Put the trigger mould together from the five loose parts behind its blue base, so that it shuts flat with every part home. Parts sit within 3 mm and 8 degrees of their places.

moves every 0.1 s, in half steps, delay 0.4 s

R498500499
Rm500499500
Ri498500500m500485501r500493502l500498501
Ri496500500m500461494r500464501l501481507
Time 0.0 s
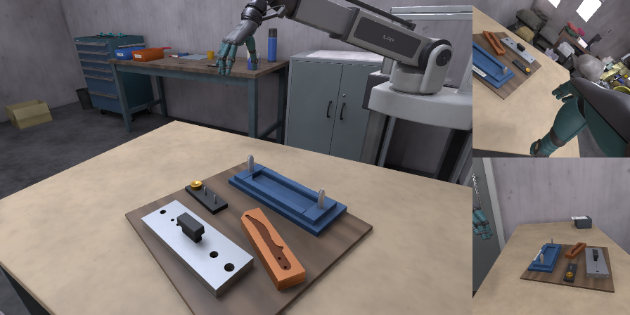C529 R499541463500600500426500433093t515490622i521603619m504605623r487605619l472601598e541499488

Ri495500500m501442477r501442485l504457503
Rm502449466r503439464l509440482
Rm502470470r504461462l509451468
Ri499500500r503483472l507474470
Rm501497493l503492483
hold
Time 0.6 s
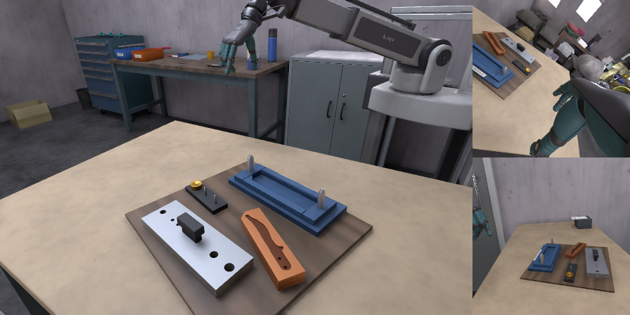C529 R499541463500600500426500433075t515490622i517603619m505556611r487559615l474571605e541499488

R503502490t500504500i500497501r500500497
R508504475500496500500t500508500i500494502l501500499
R515506454500494500500t500510500i500491503
R521508432501490498500t500510499i499490502
R528514411501488498500t500510496i499490497
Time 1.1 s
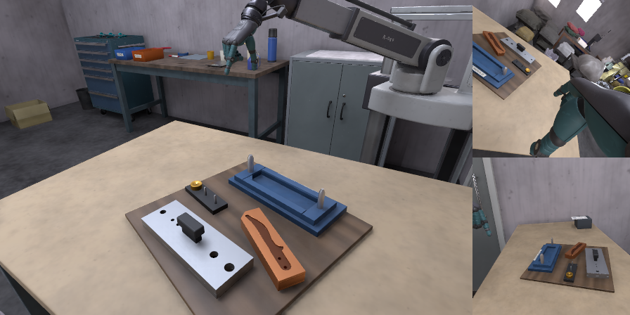C529 R499541462500600500426500433065t515490622i516603619m506537587r491531580l481532572e541499488

R532518395501486498500t500511489i500490492
R535524388500486500500t500510487i500490487
R536526386500484500500t501510489i501490487
R538530387500484500500t501506494i501496493
R535532388501484498500t501505497i501497496
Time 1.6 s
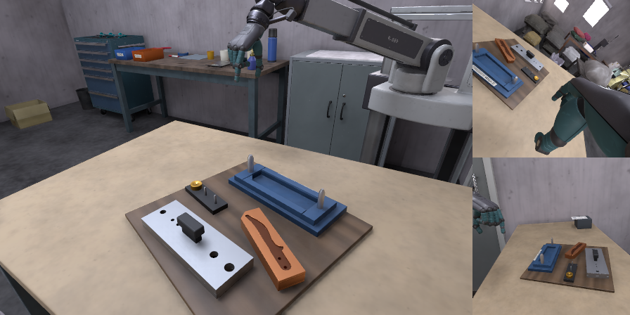C529 R505544446501600501431501427043t515506620i515589620m506537587r491532579l482532571e543500477

R536540390499484497500t500501499i500501500
R535544392498486499500t500506498i501494498m500499498r500499497l501500498
R532554397500486500500t500502499i500500499m500499500r500500499l501500500
R531564406500486500500i500501500
R524570422498490499500i500500499m500500501l500500501
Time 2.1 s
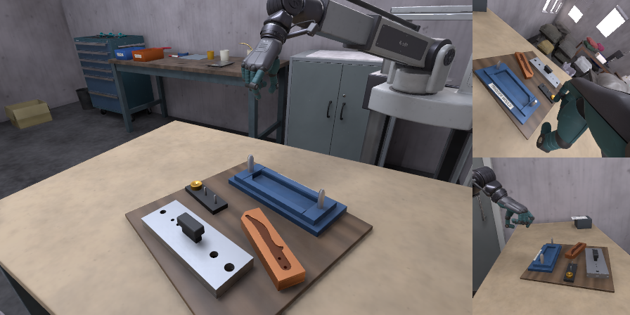C529 R514551415501600503443503418025t516518607i516578606m506537587r491532579l482532571e548506453

R517570446498494499500i500498500
R509560469500496500500
R503546486i500499500
R500528496
hold
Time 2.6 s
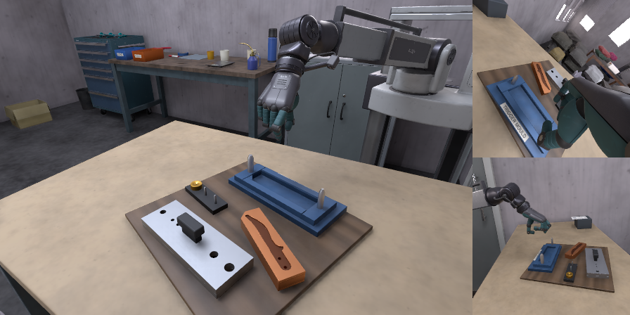C529 R523567391501600503452503412022t516520606i516577605m507536587r491532578l482532570e552518431

R499502502
hold
hold
hold
hold
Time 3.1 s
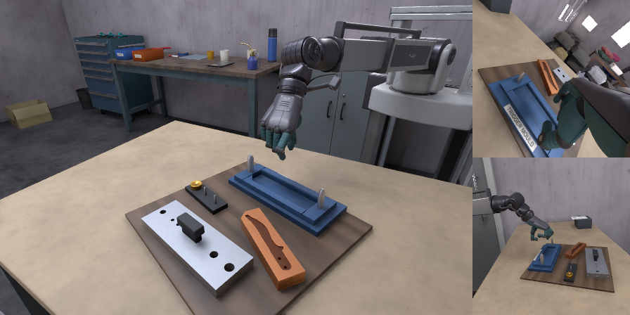C529 R524576388501600503453503412021t516520606i517576605m507536587r491532578l482532570e553527427

hold
R497500501
hold
R497500501
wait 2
B501499500
B506494500
B515486500
B526477500
B535468500
B541462500
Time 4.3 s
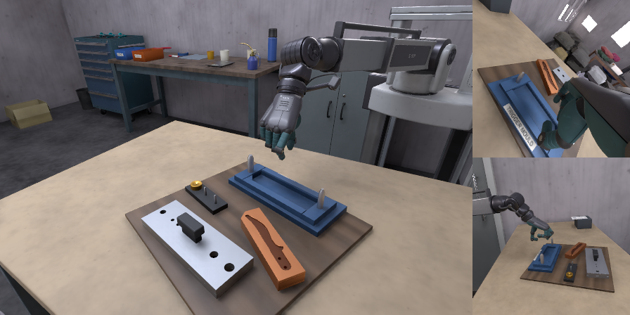C529 R523576388501600503453503412021t516520606i517576605m507536587r491532578l482532570e553527428

B545459500
B546458500
B544459500
B540463500
B534469500
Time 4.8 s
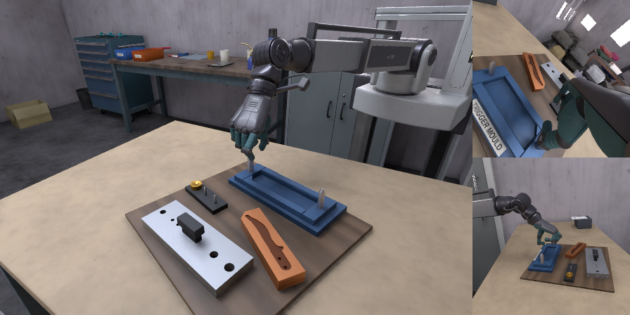C529 R503576388501600503453503412021t516520606i517576605m507536587r491532578l482532570e533527428

B525477501
B515487501
hold
hold
hold
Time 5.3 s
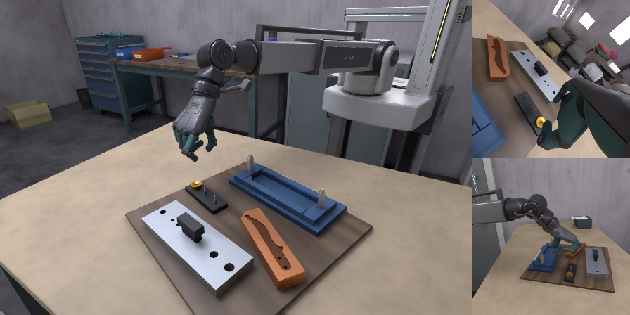C529 R473576388501600503453503412021t516520606i517576605m507536587r491532578l482532570e503527428

hold
hold
R498516504500488500500
R500536504500474500500
R497556505500460500500
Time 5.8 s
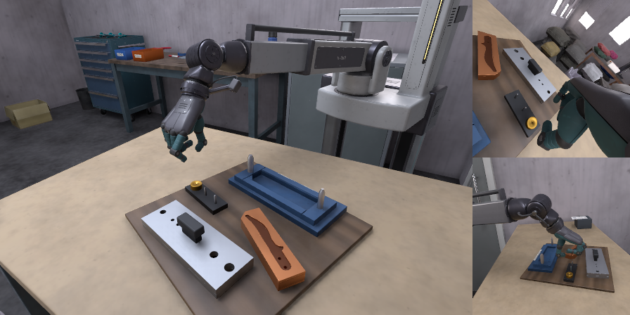C529 R469576388501600503453503412021t516520606i517576605m507536587r491532578l482532570e499527428

R496566507498454499500
R496558507498466499500
R497542505501480498500
R499522502
R500506500500498500500
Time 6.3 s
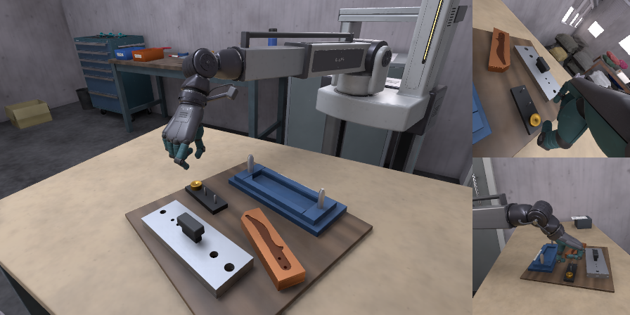C529 R469583389500600503469503405021t516520606i517576605m507536587r491532578l482532570e495533429

hold
hold
hold
R500510500
R503520499t500501499i500498500
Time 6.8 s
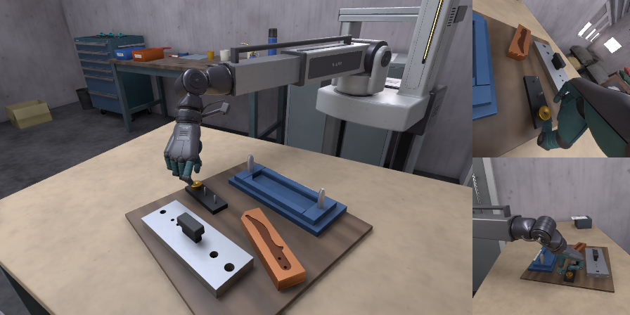C529 R469592390500600503487503401021t516520606i517576605m507536587r491532578l482532570e490541430

R503524499t501504498i501495500
R500522500t501504499
R500518500t501505499i501495500
R498516499t500504500i500495500
R498510499t500503500i500495500
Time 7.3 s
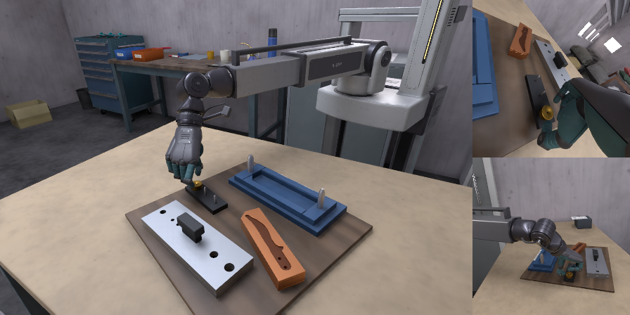C529 R469595390500600503487503401020t516521605i517575605m507536587r491532578l482532570e490543430

Rt500502500i500495500
R499502502t500498500i500499500
Rt500501499i501497499m500500499r500499498l501500499
Rt500504498i501495497m500498496r500499496l502499496
Rt500505498i501494497
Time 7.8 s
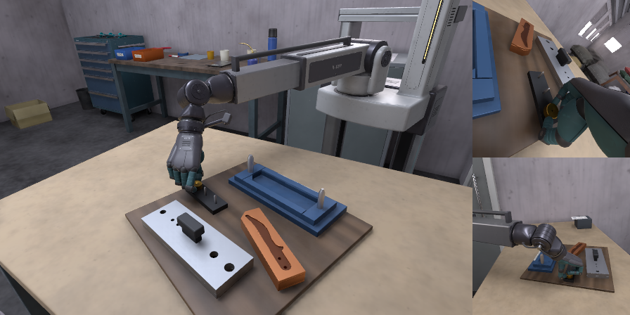C529 R469599389500600503487503401011t517526604i517568605m507536587r491532578l482532570e490546430

Rt500506498i501492497m500498496r500499496l502499496
Rm500498496r500499496l502499496
Rm500498496r500499496l501499496
Rm500499496r500499496l501499496
R498498499m500499496r500499496l501500497
R498486499i501493497m500499496r500499496
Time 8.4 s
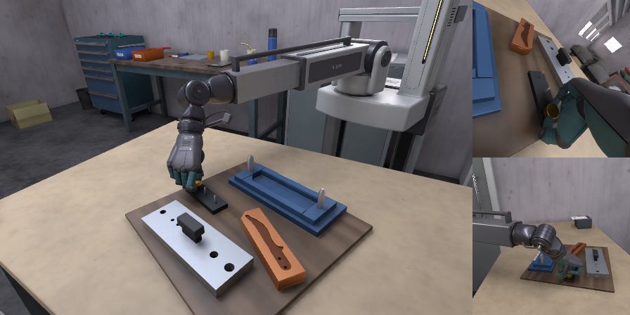C529 R469599389500600503487503401008t517527604i518566604m507534582r492530574l483531565e490547430

R499470497m500499496r500499496l500500498
R504460488
R507456472500498500500t500505498m500500497r500500496l500501499
R512454450
R518452430500498500500
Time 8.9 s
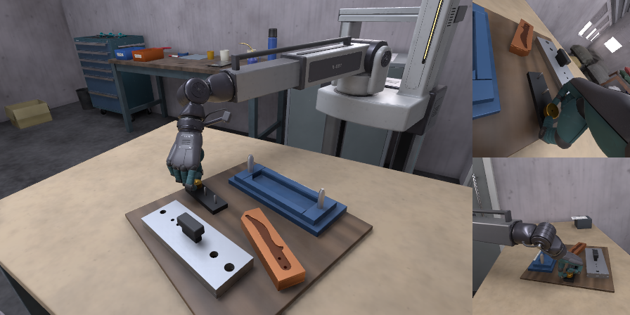C529 R469597389500600503486503401007t517528604i518566605m507532576r492529569l484530560e490546430

R523454415m500501498r500500497l500501499
R524460409498498499500
R525466407498498499500
R526474406500498500500
R527484404500496500500
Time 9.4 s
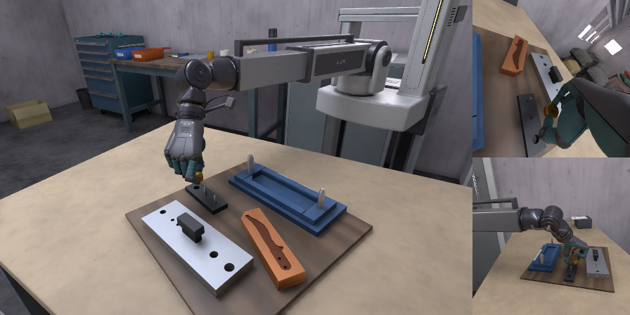C529 R473585377500600503488503401007t517528604i518566605m507532572r492529566l483531558e492536421

R525492403
R524508409
R522524419497498501500
R515542440
R510552463
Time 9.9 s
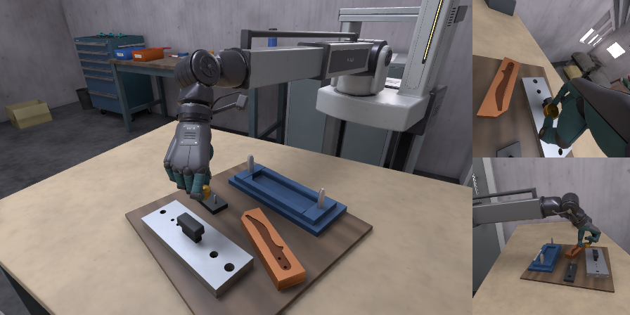C529 R480578352500600504490504401007t517528604i518566605m507532571r492529564l483531556e496529398

R506546480
R501534494
R497518501
hold
hold
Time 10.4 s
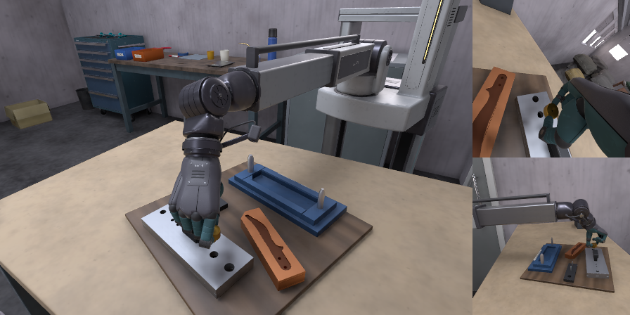C529 R485587335500600503492503400007t517528604i518566605m507532571r492529564l483531556e500535381

R499498502
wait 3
R497506501503500499500
R496514500504500497500
R498516499
R499514502
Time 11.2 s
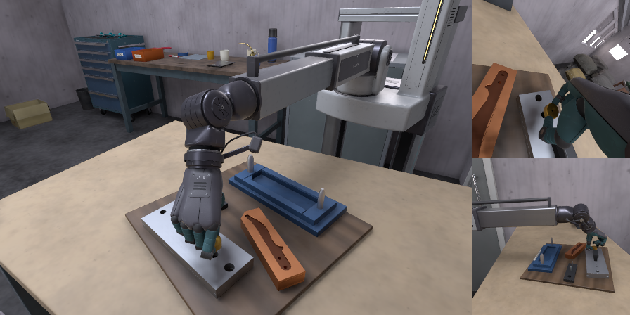C529 R485591334500600503491503400007t517528604i518566605m507532571r492529564l483531556e500540380

R499508502
hold
hold
R497508501
R497514501
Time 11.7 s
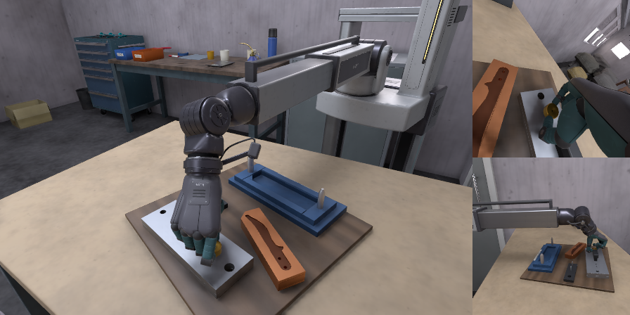C529 R485594334501600504491504400007t517528604i518566605m507532571r492529564l483531556e500542379

hold
hold
hold
Rt500503498i501497499
R499502502t500501500i500501500r500500499
Rt500499500r500500501
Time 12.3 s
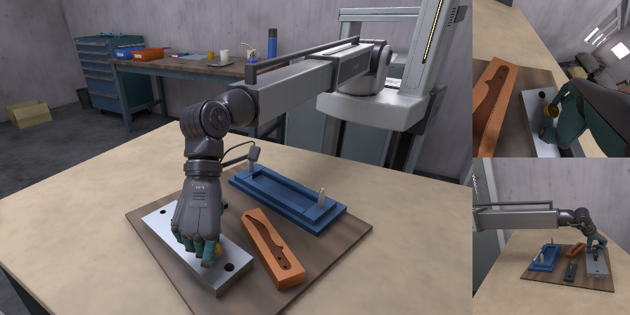C529 R484595334501600504491504400007t518528604i518566604m507532571r492529564l483531556e499543379

R498500499t500498500r499500500
Rt500498500i499500500r500500499
Rt500498500i500501500r500500499
Rt499495501i499505500m500500501r500500501
Rt499493501i499506500m500501508r500501505l499501504
Rt499496501m500502509r500501506l500500506
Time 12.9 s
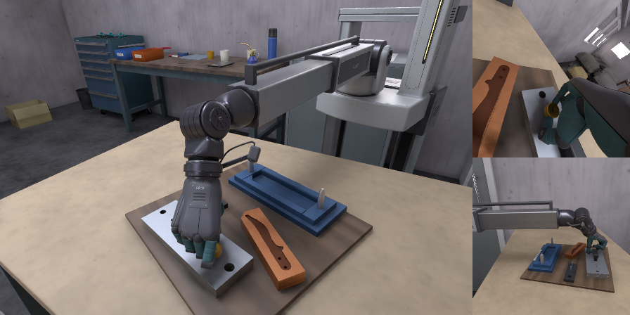C529 R485595334501600504491504400009t518526604i518568605m507532571r492528565l483531557e499543379

Rt500499500m500502509l500500510
R499496502m499503508r499502508l500501507
R499482502m499502507r499501503
R498466504m500501503r499501503l500501502
R496456516502508501500m500501502r500501503l500500502
R492454532502518501500t500502499i500499500m500501502l500500504
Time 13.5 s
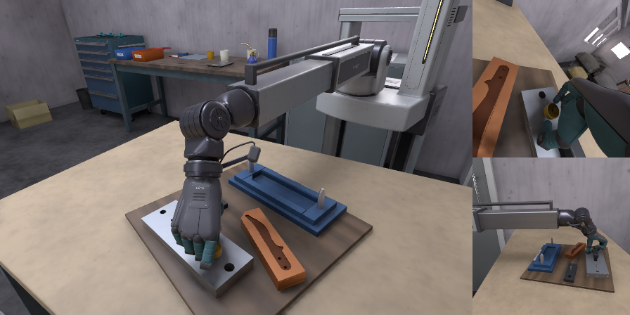C529 R484595334501600504491504400019t517520605i517574605m507534579r492529570l483531562e499543379

R488458559500532500500t500505499i500495501l500500504
R483470586501546498500t501508499i501492500
R481482603501554498500t500509500i501490500
R480494609502558501500t500504499i500496498m500500499r500499499l501500500
R479504611502560501500t500496500i500499500m500501500r500500499
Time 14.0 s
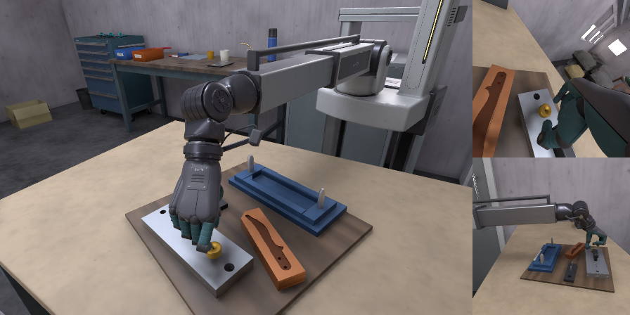C529 R484587337501600505485505401019t517521605i517574605m506536586r491531577l482532568e501536382

R478510608503560499500t500498500i500498500m500500501l500500501
R480514595503554499500t500501500m500500501
R483516581502544501500t500504500
R489518557502530501500t500504500
R492518534503520499500t501506498i502493497m500499497r500499498l501500498
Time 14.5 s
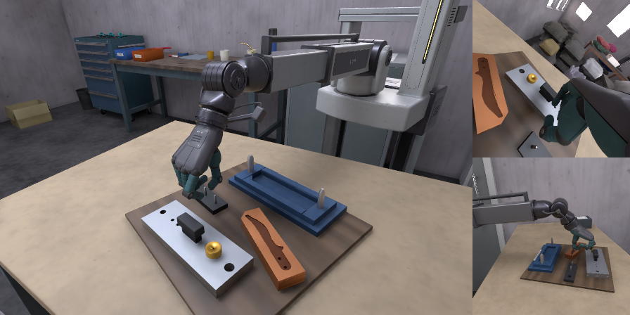C529 R479583363504600504441505420008t517529604i518566604m506536586r492531578l482532570e509532404

R494510515t501500500i500500499m500500499r500499500l501501500
R497504505t500499500i500499500
Rt500499501i499503501m500501501r500500501
Rm500500501l500500501
hold
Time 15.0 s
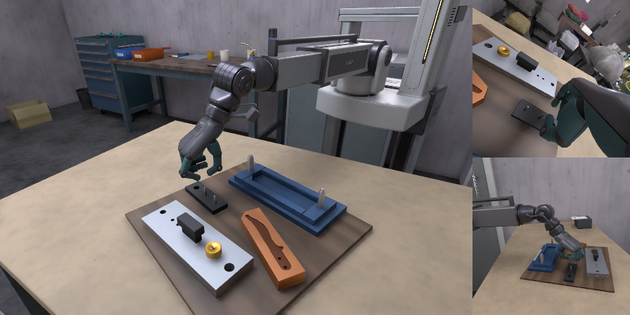C529 R476587381505600503416506445003t517532604i518562604m506536587r492532578l482532570e513536416

hold
R500516500
R500530500
R500536500500502500500
R500534500t500502500i500499500
R500528500t500505500i501496500
